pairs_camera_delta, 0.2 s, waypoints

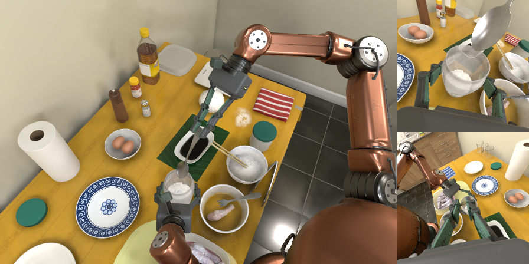R 7 -9 718, -51 85 17, -75 -53 39, 19. L -64 186 872, 1 -36 93, 100 5 1, 99. Camera 928, 4 -56 -83

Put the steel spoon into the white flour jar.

R: position x=-24 y=+66 z=+63 rotation rx=+5.1 ry=+4.9 rz=-1.0 grip=-18 | L: position x=+0 y=+1 z=-1 rotation rx=-0.3 ry=-0.3 rz=+0.0 grip=-7
